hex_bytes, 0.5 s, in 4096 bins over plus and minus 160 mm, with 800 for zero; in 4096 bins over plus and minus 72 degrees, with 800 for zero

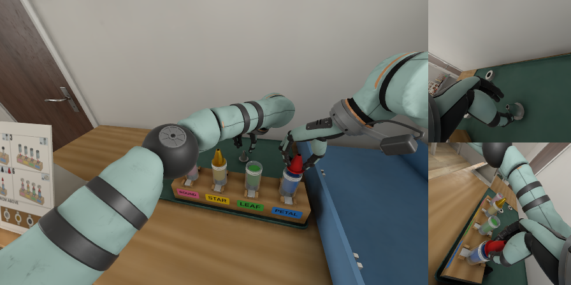R 168 248 258, 0 100 0, -83 0 56, 18, tips 13 24 104, 18 55 105, 4 55 105. L 91 349 459, -1 100 0, 66 0 -75, 35, tips 13 -15 105, 17 -63 105, 3 -63 106. Base. Head 14 21. Camera 1276, -4 57 82, 100 6 0

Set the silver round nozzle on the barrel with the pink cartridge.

80281A807800800800F4E7FF7F580D8088048087FE80E8077EB7ED80280080080090D800800800800800800800800800800800800800800
